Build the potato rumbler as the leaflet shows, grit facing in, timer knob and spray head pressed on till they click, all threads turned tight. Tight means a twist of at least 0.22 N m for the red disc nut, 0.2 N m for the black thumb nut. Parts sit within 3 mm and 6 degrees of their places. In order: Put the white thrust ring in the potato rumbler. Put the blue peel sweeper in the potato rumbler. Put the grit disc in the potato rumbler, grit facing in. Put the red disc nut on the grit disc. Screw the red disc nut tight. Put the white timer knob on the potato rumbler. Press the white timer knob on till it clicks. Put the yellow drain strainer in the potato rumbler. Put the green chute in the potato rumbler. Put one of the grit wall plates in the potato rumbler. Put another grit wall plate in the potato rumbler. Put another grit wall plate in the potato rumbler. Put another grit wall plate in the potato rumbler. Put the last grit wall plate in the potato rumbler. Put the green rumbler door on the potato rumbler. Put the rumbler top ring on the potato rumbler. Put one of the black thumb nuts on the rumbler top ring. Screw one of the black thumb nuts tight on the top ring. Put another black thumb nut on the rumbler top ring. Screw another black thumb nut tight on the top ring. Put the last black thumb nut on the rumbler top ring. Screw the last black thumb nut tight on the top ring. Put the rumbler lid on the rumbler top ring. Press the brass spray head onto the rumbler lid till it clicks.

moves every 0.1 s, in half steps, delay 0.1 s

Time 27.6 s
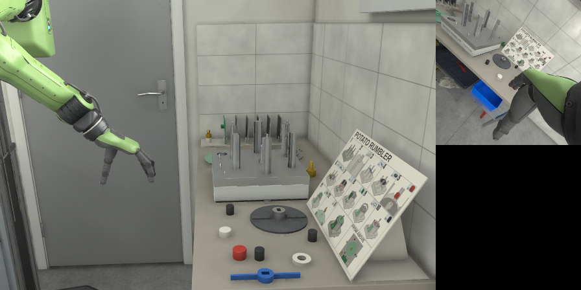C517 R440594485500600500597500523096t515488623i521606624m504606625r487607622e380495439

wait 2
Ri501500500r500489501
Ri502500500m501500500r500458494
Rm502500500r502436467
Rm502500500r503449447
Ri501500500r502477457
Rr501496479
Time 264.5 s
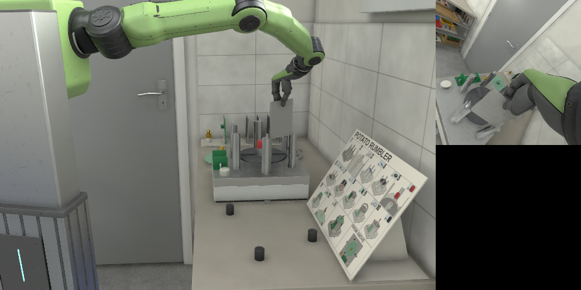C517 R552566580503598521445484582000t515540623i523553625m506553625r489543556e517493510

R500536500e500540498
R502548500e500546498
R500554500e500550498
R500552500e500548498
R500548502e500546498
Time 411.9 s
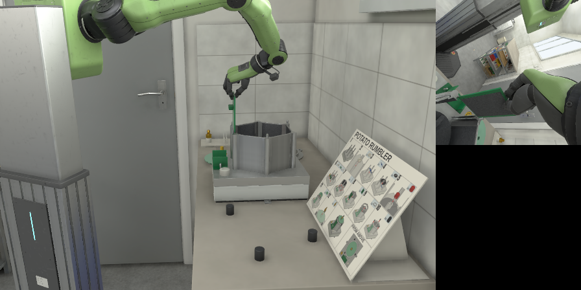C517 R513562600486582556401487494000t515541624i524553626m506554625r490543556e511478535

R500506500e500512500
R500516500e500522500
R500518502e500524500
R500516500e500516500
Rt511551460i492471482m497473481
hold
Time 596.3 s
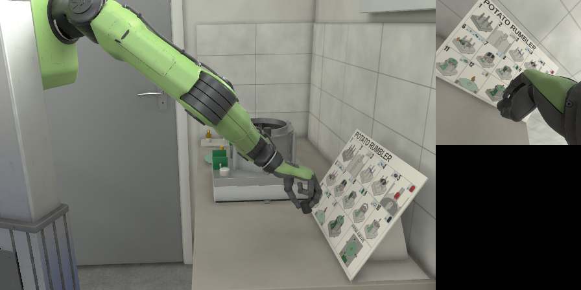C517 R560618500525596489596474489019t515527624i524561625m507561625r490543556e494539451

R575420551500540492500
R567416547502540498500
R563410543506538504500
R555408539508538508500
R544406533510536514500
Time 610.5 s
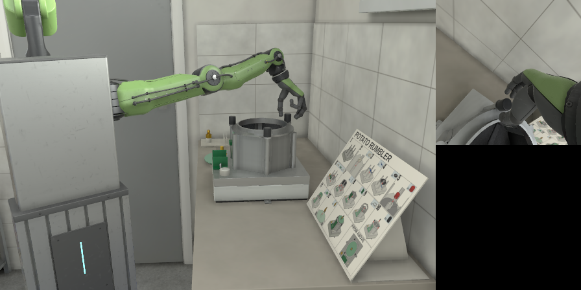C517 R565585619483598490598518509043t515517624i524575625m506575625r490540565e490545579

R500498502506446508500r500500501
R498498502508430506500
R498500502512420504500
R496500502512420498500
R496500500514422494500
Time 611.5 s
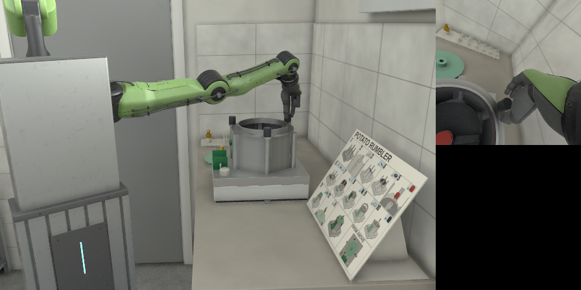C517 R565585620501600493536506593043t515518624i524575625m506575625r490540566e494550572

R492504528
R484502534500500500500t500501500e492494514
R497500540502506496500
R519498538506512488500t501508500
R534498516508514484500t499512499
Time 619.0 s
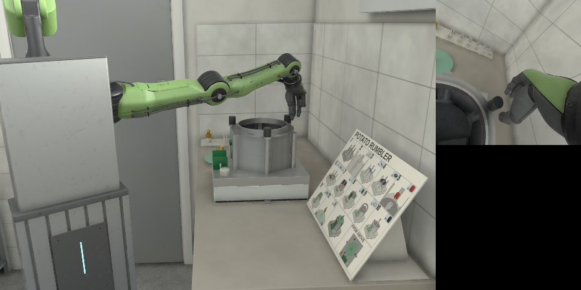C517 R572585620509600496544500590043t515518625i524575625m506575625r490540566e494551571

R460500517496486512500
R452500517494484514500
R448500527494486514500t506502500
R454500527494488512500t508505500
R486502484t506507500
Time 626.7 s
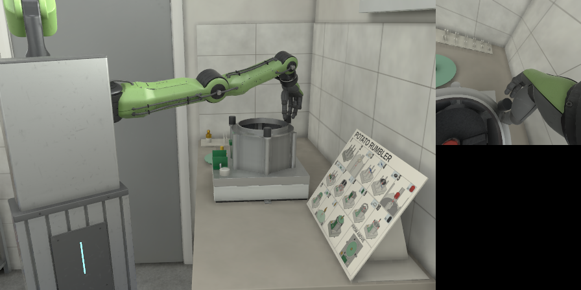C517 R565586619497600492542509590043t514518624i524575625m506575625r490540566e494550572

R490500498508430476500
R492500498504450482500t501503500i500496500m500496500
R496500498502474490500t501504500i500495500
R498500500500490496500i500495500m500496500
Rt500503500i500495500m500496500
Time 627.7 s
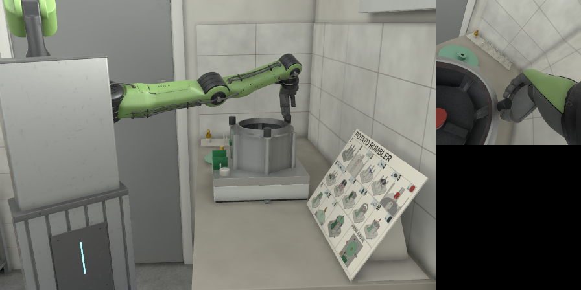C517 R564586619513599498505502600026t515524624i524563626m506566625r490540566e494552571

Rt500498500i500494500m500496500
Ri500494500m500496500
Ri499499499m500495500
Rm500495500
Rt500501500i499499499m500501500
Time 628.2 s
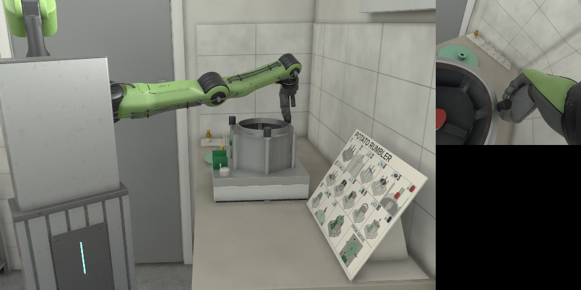C517 R564586620513599498506502600023t515522624i524560625m506560626r490540566e494552572

Rt502523494i498486496m499491495r500500499
Rt505544481i496476490m499481488r500500497
R500500498500504502500t506549475i495472487m499477486
R502498500498518506500t505542481i495476489m501482490r500500497
R504498500496536514500t505540482m504485493r500500497
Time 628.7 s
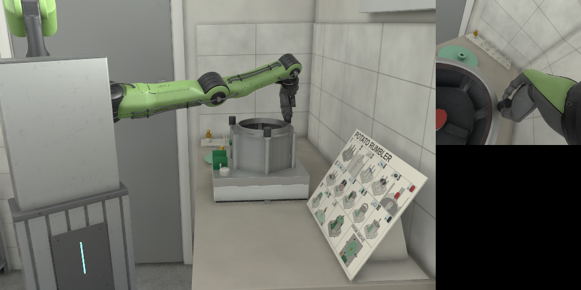C517 R564586619511599497511502599016t515527624i524558626m503557623r490540563e494552572

R506500502494558520500m502483492
R506500500490574524500t505543479i493475488m499481490r500500497
R504502498486582522500t507548474i492473486m496478488r500501497
R504502498486584516500t512553469i492472485m496475486
R506500496486572510500t517554466i492473484m497473484r500501498
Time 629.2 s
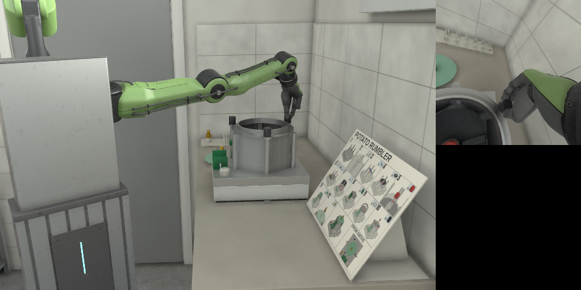C517 R565586620489599489566515574015t504526623i525553624m507560624r490541558e493548573

R504498494490552504500t521554466i493475485r500501498
R502498492492528502500t524554466m498473484
R502496490494512500500t526555465i494477486r500501499
R502496488
Rt527555464
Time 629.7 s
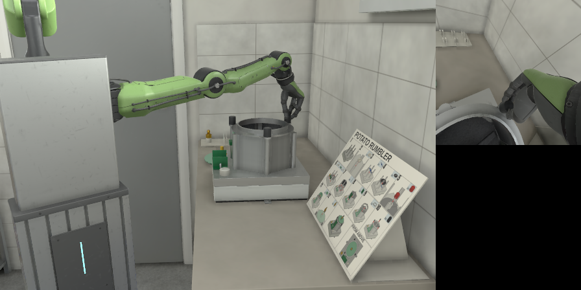C517 R565586621485598489581519555014t501526623i523551624m506559624r490542556e492547575

R502496490496506502500
R502496490494524500500e496494506
R502498488490542500500
R500496488492534500500
R500498488494516502500
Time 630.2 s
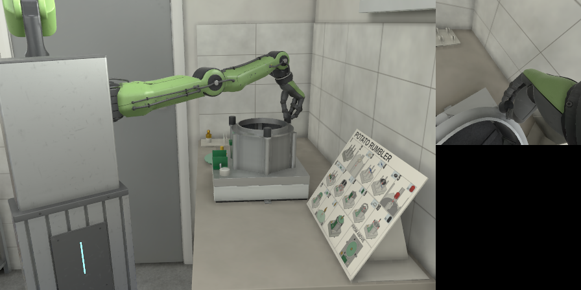C517 R565586620483598489590520538014t501525623i524550623m506559624r490542556e491546577

hold
Rt528556463i494477485m498473484r500501500
Rt524546478i495482490m498479489
Rt509518497i498494497m499492497r499500500
Rt500499500i500501500m500501500r500499500
Rt500498500i500502500m500502500
Rt501497499i500503500m500504500
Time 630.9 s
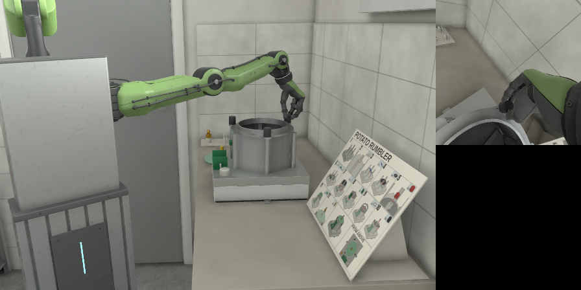C517 R565586620483598489591520537017t500524623i524552624m507560624r490543556e491546577

Rt501496499i500503499m500504500
Rt507493501i501515500m500512501r500499504
Rt510493502i499522500m500514501r500499505
Rt510497502i498523500m500509501r500499505
R498498500t507500501i498509500r500499506
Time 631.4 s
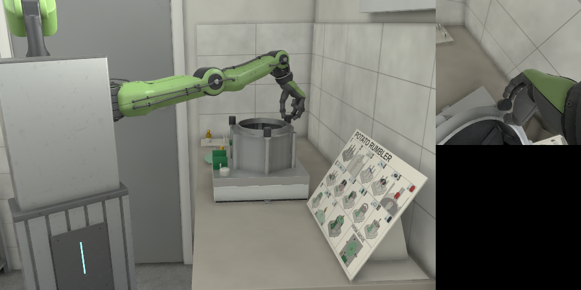C517 R566586619482598488591521536042t509516624i525573625m507574625r490541560e491546576

Rt504502500i499499500r500499505
Ri500495501
hold
Rt501501500r500500501
R500500500
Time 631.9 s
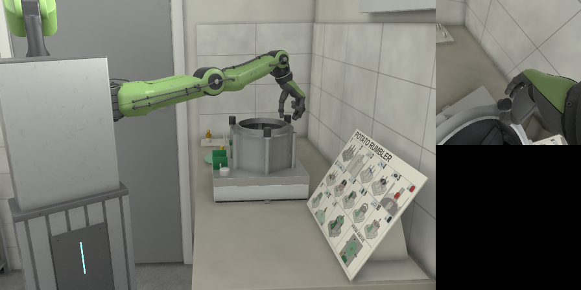C517 R565586619482598488591521536043t514518624i524575625m507575625r490540565e491546577

R500498500
R500490500e500490500
R500472498e500474500
R500458498e500460500
R500450498e500456500
R500452500e500454500
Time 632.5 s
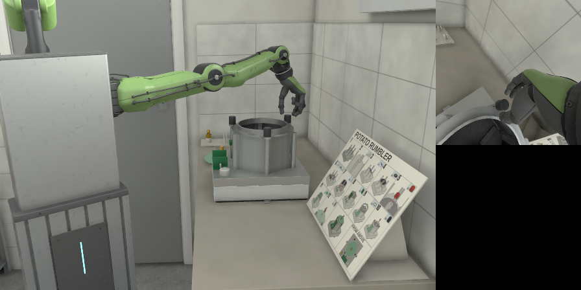C517 R565579619482598488591521536042t515518624i524575625m507575625r490540566e491539577

R500464500e500460500
R500482502e500476500
hold
hold
hold
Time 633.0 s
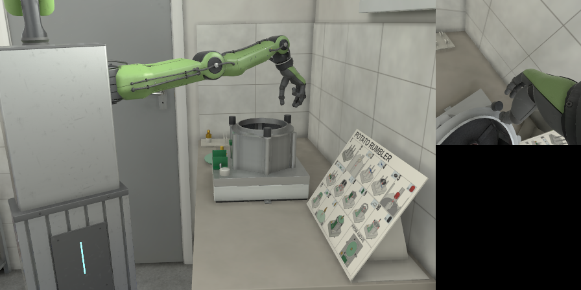C517 R565573619482598488591521536042t515518624i524575625m507575625r490540566e491533577

hold
R484506516498504502500t500497500i500503500m500503500
R468518536494508502500t500493500i500507500m500507500
R447534563490512504500
R433548575488516504500
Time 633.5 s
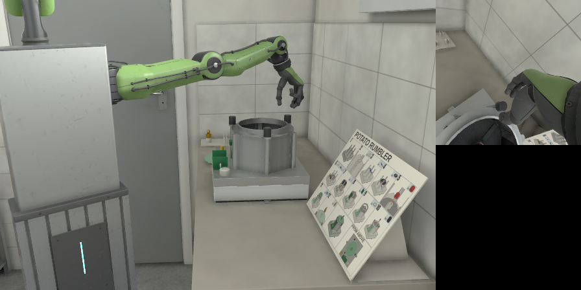C517 R561576624480597486592523532050t515514624i524579626m507579625r490540566e488534582

R425558579486516500500
R425564573486516498500
R427566571488516494500
R427570567490514490500
R429574567492512486500
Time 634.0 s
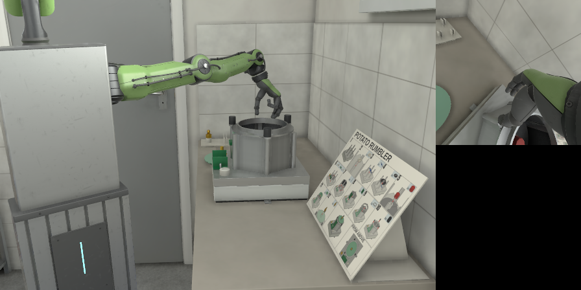C517 R544590641479595479595525517055t515512624i524582625m507582625r490540566e479539594

R429576565496512484500
R429578563500512482500
R429578559504512480500
R429576561510510478500
R427574561516508478500
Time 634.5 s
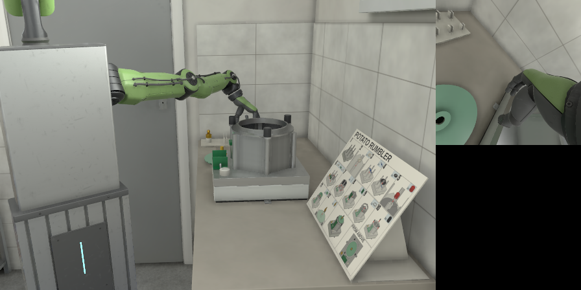C517 R526611658491597477599511505055t515512624i524582625m507582625r490540566e466554604

R423572561522504478500
R423568553524502480500
R434556537524502484500
R452542523520502490500
R474522510
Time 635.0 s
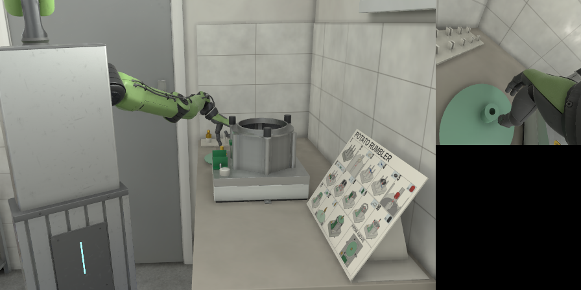C517 R506630673510599497600490501055t515512624i524582625m507582625r490540566e458576601

R490508504504500500500
hold
hold
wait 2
R500498500
R500496500
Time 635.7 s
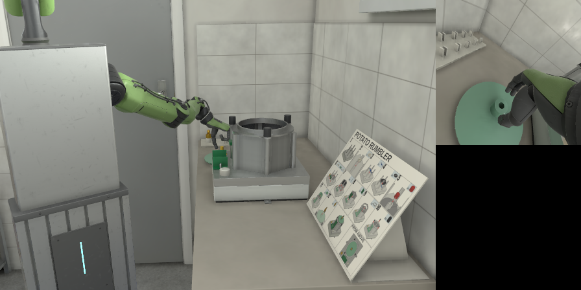C517 R504632674510599500599490500055t515512624i524582625m507582625r490540566e458577601

hold
hold
hold
R502506500500498500500
R504514500500496500500
R504524500500494500500
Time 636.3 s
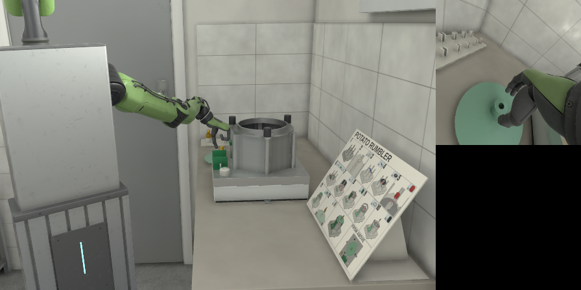C517 R504632674510599500599490501055t515512624i524582625m507582625r490540566e458577601

R502528502500492500500
R500532500500492500500
R500530500500492500500
R500526500500494500500
R500518500502494500500
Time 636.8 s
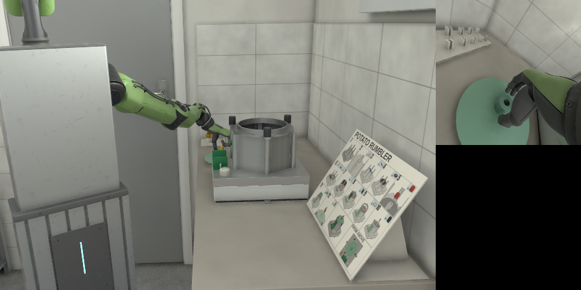C517 R505640674510599500599490508055t515512624i524582625m507582625r490540566e457579600

R500510500
hold
R500500500500500500500
Rt500506500i500496500m499496500
Ri500495500m499495500
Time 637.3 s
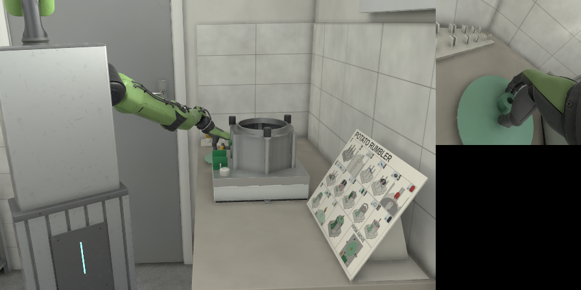C517 R505642674510599501599490510054t515512624i524581626m507581625r490540566e456580600

Rt500506500i500495500m500495500
Rt500504500i500495500m500495500
Rt500503500i500495500m500495500
Rt500503500i500495500m500495500
Rt500503500i500495500m500495500
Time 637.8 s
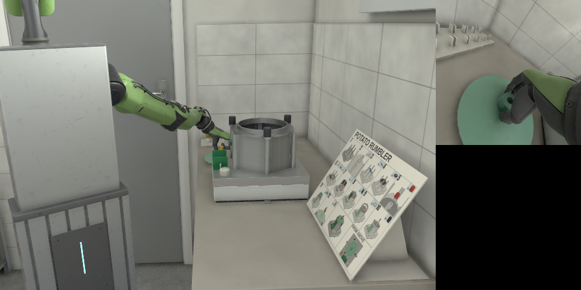C517 R505642674510599501599490510038t515520624i524573626m506573625r490540566e456580600

Rt500504500i500495500m500495500
Rt500504500i500494500m500499500
Ri500497499m500497499
Rt501515497i499493498m500493497r500500498
Rt503526493i498489497m500488496r500500497
Rt503528491i498487496m500487495
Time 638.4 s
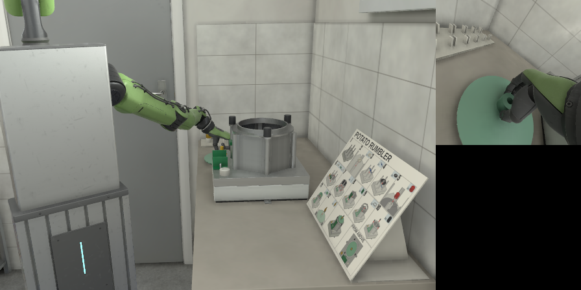C517 R505642674510599501599490510033t515522624i524569625m506569625r490540565e456580600

Rt503529491i498485496m499486495r500500497
Rm499485495r500500497
Rt503527492
Rm500486495r500500497
R500498498
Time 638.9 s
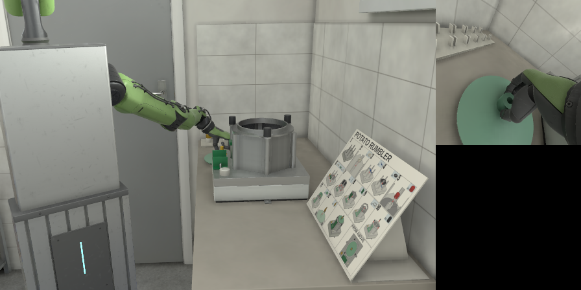C517 R505642674510599501599490510031t515523624i524569625m506568625r490540560e456580600

R498490498500504500500t503528491r500501497
R498478500500506500500
R500464500500508500500
R500456500500510500500r500501498
R500458500500508500500
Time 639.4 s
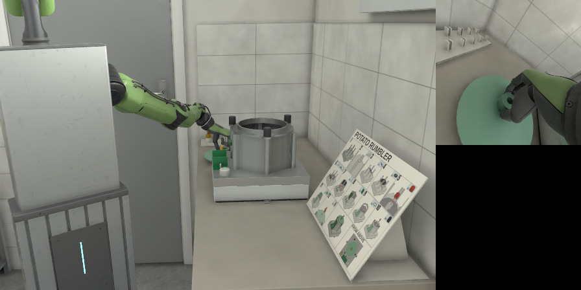C517 R505636674510599500599490504031t515523624i524569625m506568625r490541557e457578601

R500468500500506500500
R500482498
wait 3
R498498500
hold
R496500500
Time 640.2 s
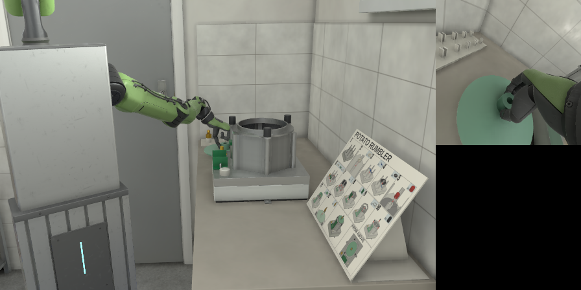C517 R505632674510599500599490501031t515523624i524569625m506568625r490542556e458577601

hold
hold
hold
R502486514508490492500
R504476530516480484500
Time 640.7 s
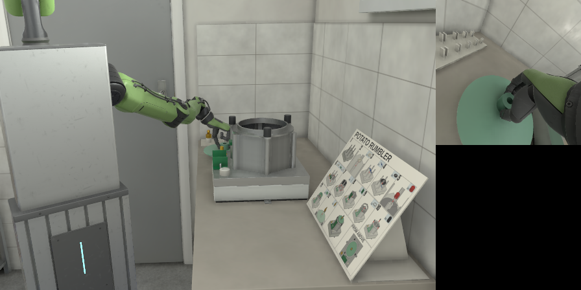C517 R505632674511599500599489502031t515523624i524569625m506568625r490542556e458577601

R501464544524464476500
R491460550528452472500
R483462548526444472500
R479470538522440474500
R480480530516438474500
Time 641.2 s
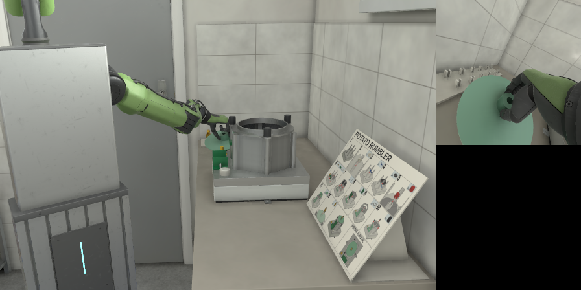C517 R503622688528591531584461538031t515523624i524569625m506568625r490542556e471580588

R482488520510436476500
R486496514504434480500
R488500508500432482500
R490500500494432484500
R490498494488434486500
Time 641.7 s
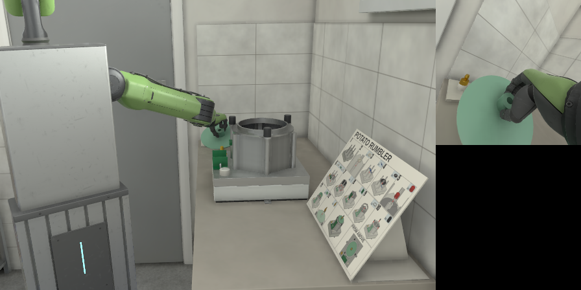C517 R499621692520585548546448573031t515523624i524569625m506568625r490542556e483571581

R488496490484434490500
R484490486480434490500t501528491m500487496r500501500
R482480482480434492500
R480472476478434492500
R478462470478434492500
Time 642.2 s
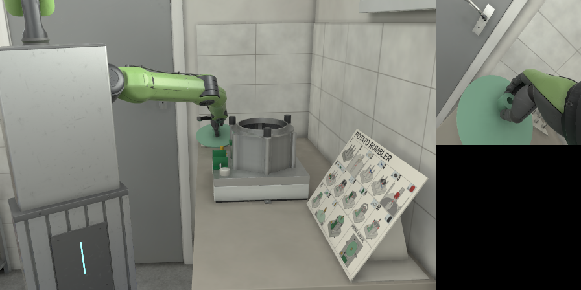C517 R495619688502591540491460591031t514523624i524568625m506569626r490543556e487554582

R474454464478434492500
R473446458480434492500
R473440452480432492500
R473436446482432490500
R473434442484432492500
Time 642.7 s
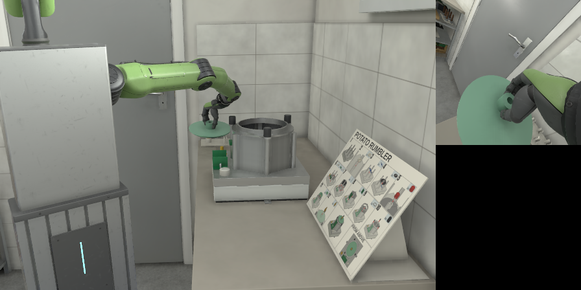C517 R489607677491598520436479574031t514523624i524568625m506569626r490543556e483542589

R475430438488432494500
R479432436488434496500
R483440446492444498500
R487456460494460500500t504528491m500486495
R492474478496478500500
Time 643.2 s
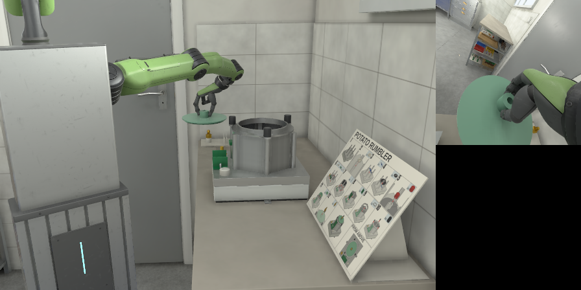C517 R483591662489599505406488531031t514523624i524569625m506569626r490543556e477534595

hold
hold
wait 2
R500498498
R500490498
R500476500e500480500
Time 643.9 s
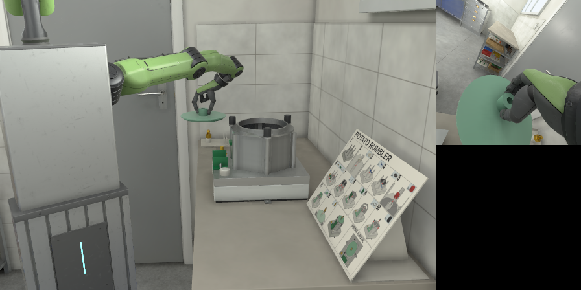C517 R483588660489599503404489526031t515523624i524569625m507569626r490543556e476533596

R500458500e500462500
R498446498e500452500
R498442498e498452502
R498448500e500454500
R498456500e500456500
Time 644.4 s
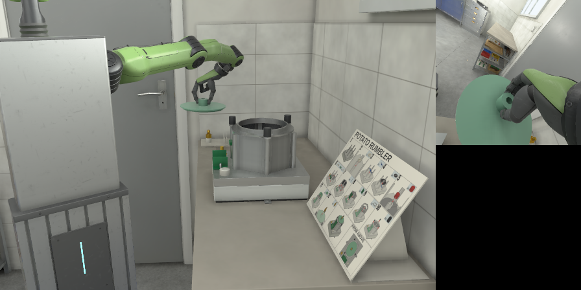C517 R483575660489599503404489526030t515523624i524569625m507568626r490543556e476522597

R500456498e500456500
R500454498e500456500
R500456498e500456500
R498464498e502458498
R498480498e502472498
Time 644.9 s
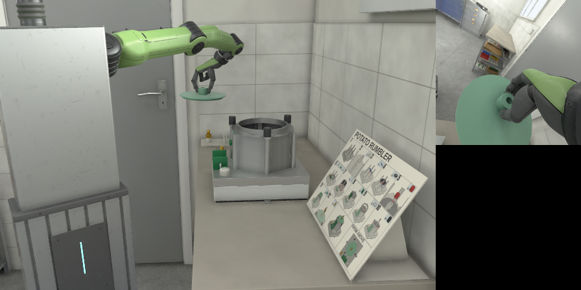C517 R483565660489599503404489526030t515523624i524569625m507568626r490543556e476510596

hold
hold
hold
hold
hold
B498500495
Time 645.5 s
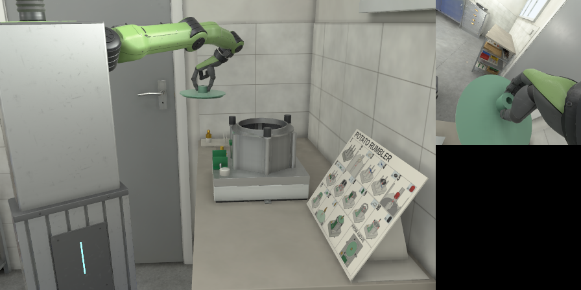C517 R483564660489599503404489526030t515523624i524569625m507568626r490543556e476509596

B492500480
R502498498 B485501461
R508496492 B478501446
B475501440
R504496492 B475501440
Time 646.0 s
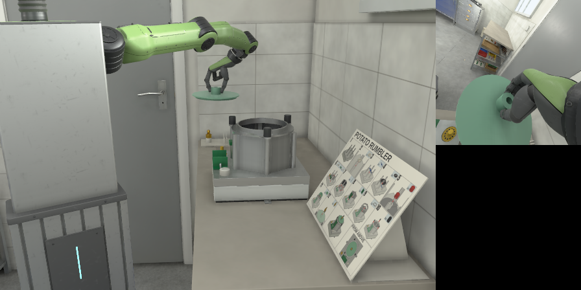C517 R501564646490599504407489535030t515523624i524569625m507568626r490543556e488509583

B478501446
R494498504 B484501460
B492500480
R494498506
R492498510
